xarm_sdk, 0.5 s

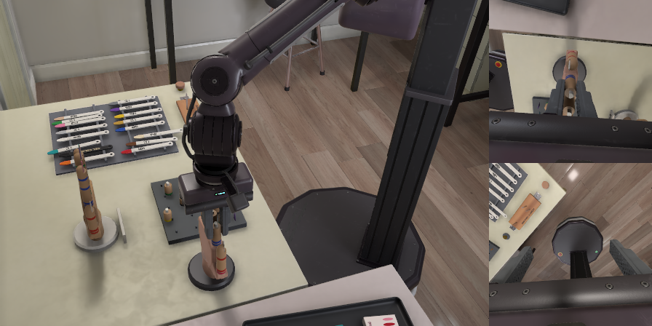R 442 37 1144, 0 0 -100, 0 -100 0, 110. L 171 695 942, 0 0 -100, 76 65 0, 15. Base. Camera -82 1253 1626, 26 -71 -66, -93 -37 3
right.set_servo_cartesian([442.3, 37.0, 1143.6, 179.9, 0.1, 0.0])
right.set_gripper_position(850)
left.set_servo_cartesian([171.1, 694.6, 942.0, -179.8, -0.1, 130.8])
left.set_gripper_position(119)
base.move(0.0, 0.0, 0.0)

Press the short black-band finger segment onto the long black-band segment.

right.set_servo_cartesian([441.9, 36.0, 1143.5, 179.9, 0.1, 0.0])
left.set_servo_cartesian([171.0, 694.5, 944.7, -179.8, -0.1, 130.8])
left.set_gripper_position(219)
base.move(0.0, 0.1, 0.0)
